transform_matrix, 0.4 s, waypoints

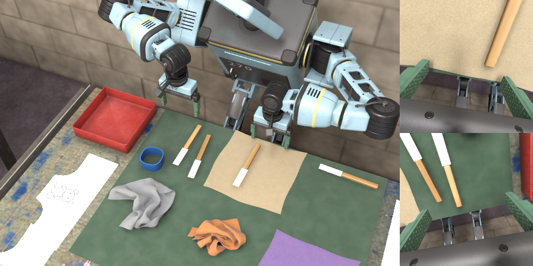R 437 -127 1001, -1 0 -100, 0 -100 0, 110. L 355 162 889, -1 0 -100, 0 -100 0, 106. Base. Camera 1398 460 2158, -58 -31 -75, -44 90 -3
right matrix: 1.000 -0.002 -0.009 0.437 -0.002 -1.000 0.003 -0.127 -0.009 -0.003 -1.000 1.001; gripper: 0.110
left matrix: 1.000 0.005 -0.010 0.355 0.005 -1.000 0.000 0.162 -0.010 0.000 -1.000 0.889; gripper: 0.106
base: 0.000 0.000 0.000

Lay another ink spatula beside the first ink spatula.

right matrix: 1.000 -0.002 -0.009 0.437 -0.002 -1.000 0.003 -0.126 -0.009 -0.003 -1.000 1.000
left matrix: 0.955 0.296 -0.016 0.358 0.296 -0.955 0.006 0.208 -0.013 -0.010 -1.000 0.901; gripper: 0.098
